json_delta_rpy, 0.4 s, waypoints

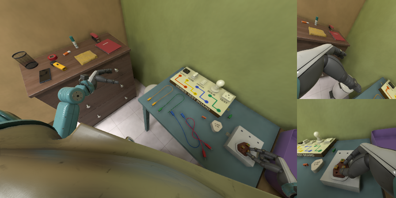R 312 -445 64, 44 66 -61, 82 -57 -1, 7, tips 15 31 124, 15 63 126, 7 44 65. L 429 340 219, 68 -63 -39, -65 -76 9, 96, tips 15 12 123, 21 -106 124, 4 -106 125. Base. Camera 109 22 617, 51 17 -84, 32 -95 0

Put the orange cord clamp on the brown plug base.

{"right": {"position": {"x": 7.2, "y": 16.4, "z": 18.0}, "rotation": {"roll": -0.1, "pitch": 0.0, "yaw": -6.6}, "grip": 0.06, "thumb": {"thumb_x": 0.1, "thumb_y": -0.6, "thumb_z": 0.3}, "index": {"index_x": 0.0, "index_y": -1.0, "index_z": 0.0}, "middle": {"middle_x": 0.0, "middle_y": -3.1, "middle_z": 6.3}}, "left": {"position": {"x": 0.0, "y": 0.1, "z": 0.1}}}
